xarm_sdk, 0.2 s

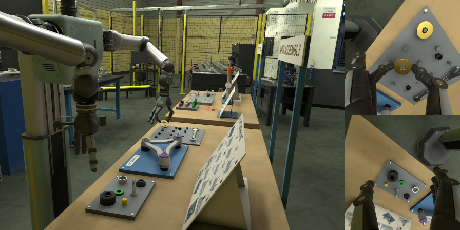R 373 -370 150, -1 0 -100, -71 71 1, 126, tips 0 -75 145, 23 74 147, 0 74 147, -23 74 147. L 356 418 73, -1 0 -100, 71 70 -1, 36, tips 0 28 145, 23 -85 142, 0 -25 146, -23 -85 142. Base. Camera 857 -1073 499, -28 93 -24, 96 29 3
right.set_servo_cartesian([373.1, -369.5, 149.6, 179.7, -0.2, -135.0])
right.set_gripper_position(850)
right.move_thumb(0.0, -75.3, 145.1)
right.move_index(23.0, 73.7, 146.7)
right.move_middle(0.0, 73.7, 146.7)
right.move_ring(-23.0, 73.7, 146.7)
left.set_servo_cartesian([356.2, 417.7, 72.8, -179.7, -0.4, 134.4])
left.set_gripper_position(241)
left.move_thumb(0.0, 28.1, 144.6)
left.move_index(23.0, -85.0, 142.4)
left.move_middle(0.0, -25.4, 146.3)
left.move_ring(-23.0, -84.9, 142.0)
base.move(0.0, 0.0, 0.0)

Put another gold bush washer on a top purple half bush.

right.set_servo_cartesian([374.3, -369.9, 148.9, 179.6, -0.2, -135.0])
right.move_index(23.0, 73.6, 146.8)
right.move_middle(0.0, 73.6, 146.8)
right.move_ring(-23.0, 73.6, 146.8)
left.set_servo_cartesian([384.1, 377.9, 86.9, -179.5, -0.7, 134.4])
left.set_gripper_position(140)
left.move_thumb(0.0, 18.8, 142.5)
left.move_index(23.0, -84.8, 142.5)
left.move_middle(0.0, -12.2, 142.9)
left.move_ring(-23.0, -81.3, 143.9)
base.move(-0.1, 0.2, 0.0)
